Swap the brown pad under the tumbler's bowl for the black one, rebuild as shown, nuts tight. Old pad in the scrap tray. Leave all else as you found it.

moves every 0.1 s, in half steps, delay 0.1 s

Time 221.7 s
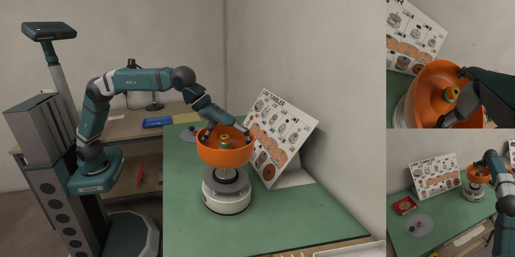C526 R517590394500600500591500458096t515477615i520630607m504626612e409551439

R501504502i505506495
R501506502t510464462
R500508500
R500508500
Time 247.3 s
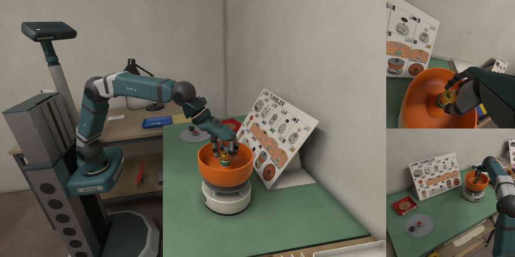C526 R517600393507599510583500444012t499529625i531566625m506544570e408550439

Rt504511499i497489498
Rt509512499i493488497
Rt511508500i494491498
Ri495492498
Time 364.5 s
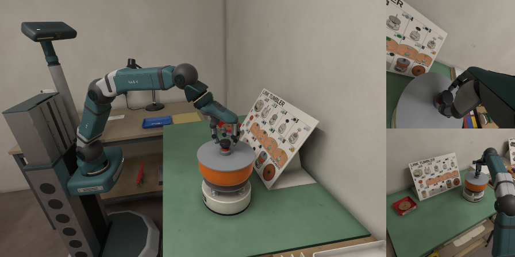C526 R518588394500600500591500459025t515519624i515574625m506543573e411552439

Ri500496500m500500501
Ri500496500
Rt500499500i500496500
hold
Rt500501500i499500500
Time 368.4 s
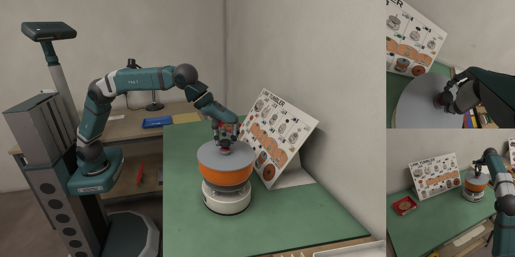C526 R518588394500600500591500459015t505525625i523565625m506544570e411552439

Rt514514496i494488496
Ri496487496
Rt505500500i496502500
Rt503497500i498505500
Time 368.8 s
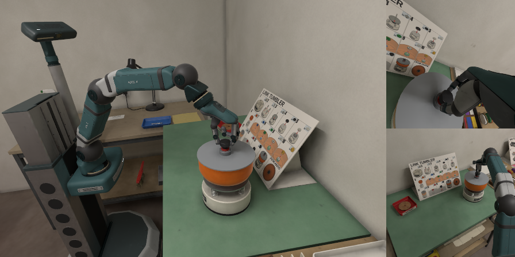C526 R518588394500600500591500459019t513523625i516568625m506544570e411552439

Rt501496500i499505500
Rt496498499i504503499
Rt488501500i511499500
Rt483506500i517494500
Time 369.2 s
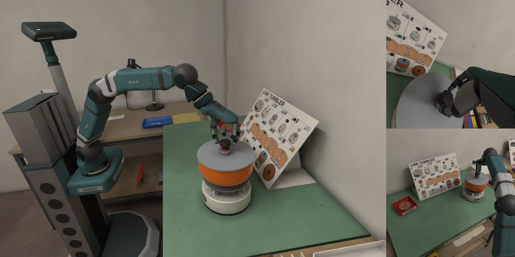C526 R518588394500600500591500459024t510520625i520572625m506544570e411552439

Rt484509499i515492500
Rt493510499i508491499
Rt503512500i498489499
Rt510514500i493486497
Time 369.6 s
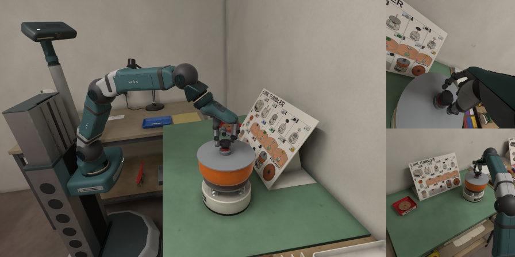C526 R518588394500600500591500459008t497530624i533562624m506544570e411552439

Rt513510500i492489497
hold
Rt513508499i493491496
Rt513509499i493491496
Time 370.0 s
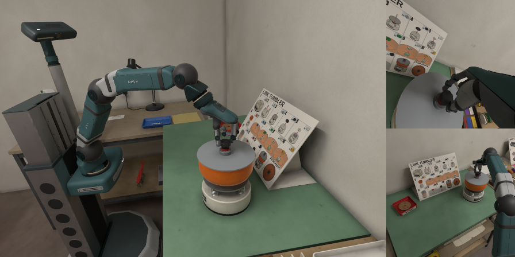C526 R518588394500600500591500459009t500529625i530562625m506544570e411552439

Rt514510498i492491496
Rt514511497i491490496m500500501
Rt514512497i492489496
Rt514513496i494488496
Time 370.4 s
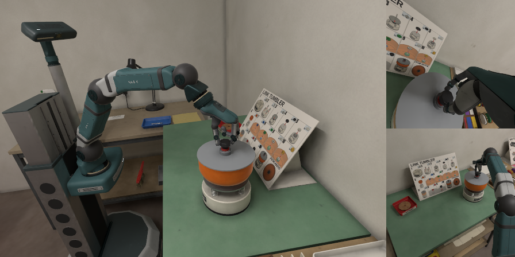C526 R518588394500600500591500459016t507525625i521566625m506544570e411552439

Rt512515496i495487496
Rt506500500i496501500
Rt503498500i497504500
Rt502496500i500505500
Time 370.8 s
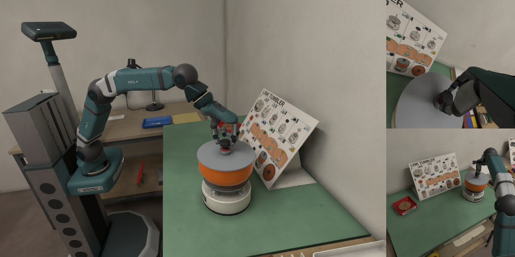C526 R518588394500600500591500459020t514522625i515569625m506544571e411552439

Rt499497499i502504499
Rt492499500i509501500
Rt484504500i515496500
Rt482509500i516492500
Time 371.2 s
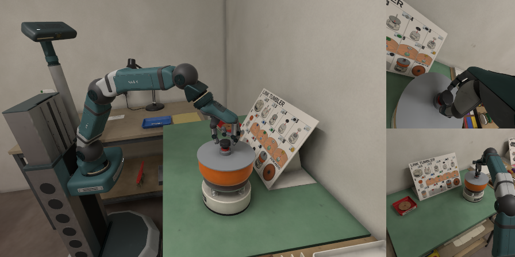C526 R518588394500600500591500459023t507520625i524572625m506544571e411552439

Rt488510500i510491500
Rt499512500i502490499
Rt508514499i494487497
Rt512515499i492486496
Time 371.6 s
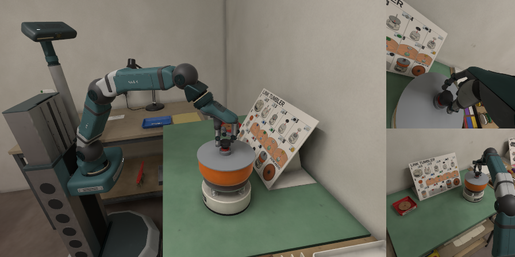C526 R518588394500600500591500459007t497531625i532561625m506544571e411552439

Rt512509500i493490497
Rt513508500
Rt514508499i493491496
Rt514509498i492491496
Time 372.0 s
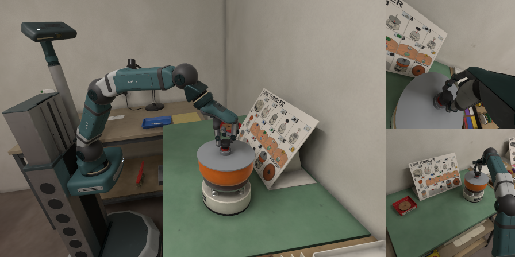C526 R518588394500600500591500459009t500529625i530562625m506544571e411552439

Rt514510497i491491495
Rt515511497i492490496
Rt514513496i493489496
Rt513515496i494488496
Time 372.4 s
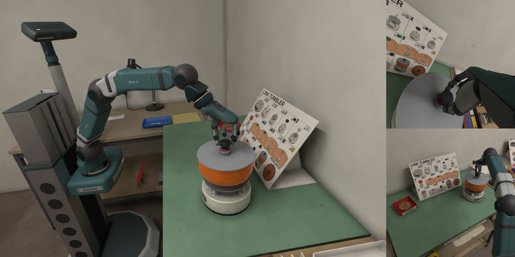C526 R518588394500600500591500459017t508524625i521566625m506544571e411552439

hold
Rt505499500i497502500
Rt504496500i499505500
Rt502496500i500505500
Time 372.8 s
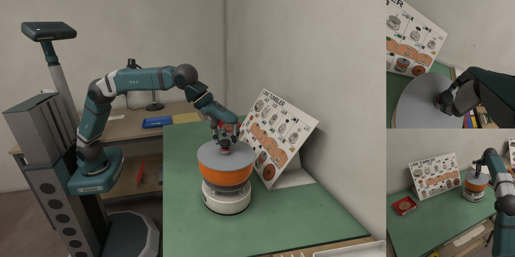C526 R518588394500600500591500459021t514522625i515569625m506544571e411552439

Rt495498500i506503500
Rt487502500i513499500
Rt483507500i517494500
Rt485509499i514492500
